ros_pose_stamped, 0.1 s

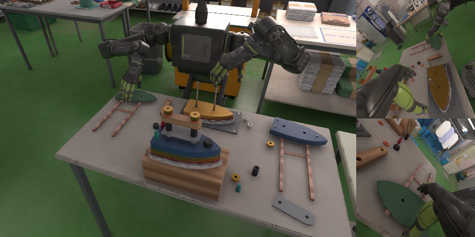R 391 -230 28, 3 -14 -99, 100 7 2, 96, tips 15 -18 120, 21 113 120, 4 114 121, -12 114 117, -28 111 97. L 447 223 222, -5 -2 -100, -41 91 0, 86, tips 15 4 124, 21 -97 126, 4 -97 125, -13 -97 122, -28 -98 106. Base. Camera 1231 305 667, -72 -26 -64, -34 94 0
right_pose: {position: {x: 0.3910, y: -0.2304, z: 0.0275}, orientation: {x: 0.680, y: 0.730, z: -0.041, w: 0.061}}
right_gripper: {position: 0.0960}
right_thumb: {thumb_x: 0.0150, thumb_y: -0.0178, thumb_z: 0.1197}
right_index: {index_x: 0.0208, index_y: 0.1127, index_z: 0.1196}
right_middle: {middle_x: 0.0041, middle_y: 0.1135, middle_z: 0.1210}
right_ring: {ring_x: -0.0121, ring_y: 0.1142, ring_z: 0.1173}
right_little: {little_x: -0.0281, little_y: 0.1112, little_z: 0.0975}
left_pose: {position: {x: 0.4469, y: 0.2226, z: 0.2225}, orientation: {x: 0.210, y: -0.977, z: 0.006, w: 0.027}}
left_gripper: {position: 0.0860}
left_thumb: {thumb_x: 0.0151, thumb_y: 0.0038, thumb_z: 0.1243}
left_index: {index_x: 0.0212, index_y: -0.0970, index_z: 0.1258}
left_middle: {middle_x: 0.0039, middle_y: -0.0974, middle_z: 0.1248}
left_ring: {ring_x: -0.0128, ring_y: -0.0973, ring_z: 0.1219}
left_little: {little_x: -0.0279, little_y: -0.0981, little_z: 0.1056}
base: {forward: 0.0000, left: 0.0000, turn_left: 0.000}

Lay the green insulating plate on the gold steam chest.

right_pose: {position: {x: 0.3908, y: -0.2302, z: 0.0126}, orientation: {x: 0.680, y: 0.730, z: -0.040, w: 0.062}}
right_thumb: {thumb_x: 0.0150, thumb_y: -0.0047, thumb_z: 0.1237}
right_index: {index_x: 0.0208, index_y: 0.1077, index_z: 0.1216}
right_middle: {middle_x: 0.0041, middle_y: 0.1105, middle_z: 0.1220}
right_ring: {ring_x: -0.0122, ring_y: 0.1140, ring_z: 0.1174}
right_little: {little_x: -0.0280, little_y: 0.1112, little_z: 0.0978}
left_pose: {position: {x: 0.4469, y: 0.2225, z: 0.2224}, orientation: {x: 0.210, y: -0.977, z: 0.006, w: 0.027}}
left_gripper: {position: 0.0866}
left_thumb: {thumb_x: 0.0151, thumb_y: 0.0043, thumb_z: 0.1244}
left_index: {index_x: 0.0213, index_y: -0.0970, index_z: 0.1257}
left_middle: {middle_x: 0.0040, middle_y: -0.0969, middle_z: 0.1246}
left_ring: {ring_x: -0.0127, ring_y: -0.0975, ring_z: 0.1218}
left_little: {little_x: -0.0279, little_y: -0.0984, little_z: 0.1058}
